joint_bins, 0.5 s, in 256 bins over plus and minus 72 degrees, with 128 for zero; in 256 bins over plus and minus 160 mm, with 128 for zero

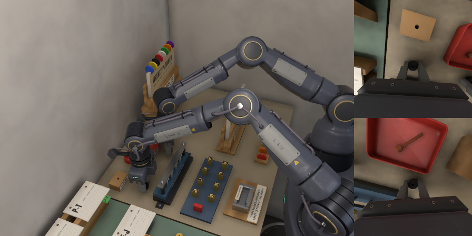R joints -7 68 24 58 -44 70 -161, 600 -25 15, -1 0 -100, 33 -94 0, 25. L joints -32 76 -65 61 45 70 169, 620 152 16, 0 0 -100, 10 -100 0, 25. Torso joints 461. Base. Camera 247 808 962, 27 -70 -66, -94 -33 -3

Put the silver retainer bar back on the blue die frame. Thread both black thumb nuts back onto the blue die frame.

125 120 131 124 132 140 126 1 124 120 121 124 125 141 130 1 127 128 128 128
